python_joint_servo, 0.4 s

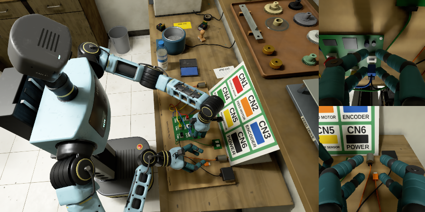R joints 26 60 -63 139 -21 -72 173, 480 -181 113, 94 1 -34, 1 -100 0, 26, tips 19 -21 131, 19 21 131, -19 21 131, -19 -21 131. L joints 64 -9 -53 53 52 -109 140, 494 -43 66, -20 -1 -98, 1 -100 1, 10, tips 19 13 131, 19 -13 131, -19 -14 131, -19 14 131. Torso joints 653. Base. Camera 349 -366 879, -1 51 -86, 99 -9 -7
right.servo_j([0.455, 1.050, -1.100, 2.424, -0.361, -1.258, 3.012])
right.gripper.move(0.026)
right.move_thumb(0.019, -0.021, 0.131)
right.move_index(0.019, 0.021, 0.131)
right.move_middle(-0.019, 0.021, 0.131)
right.move_ring(-0.019, -0.021, 0.131)
left.servo_j([1.114, -0.162, -0.920, 0.917, 0.914, -1.905, 2.451])
left.gripper.move(0.010)
left.move_thumb(0.019, 0.013, 0.131)
left.move_index(0.019, -0.013, 0.131)
left.move_middle(-0.019, -0.014, 0.131)
left.move_ring(-0.019, 0.014, 0.131)
torso.move(0.653)
base.move(0.000, 0.000, 0.000)

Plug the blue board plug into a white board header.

right.servo_j([0.455, 1.051, -1.100, 2.424, -0.361, -1.257, 3.012])
right.move_index(0.019, 0.020, 0.131)
left.servo_j([1.111, -0.163, -0.925, 0.913, 0.907, -1.896, 2.454])
left.gripper.move(0.011)
left.move_thumb(0.019, 0.014, 0.131)
left.move_index(0.019, -0.014, 0.131)
left.move_middle(-0.019, -0.006, 0.128)
left.move_ring(-0.019, 0.006, 0.128)
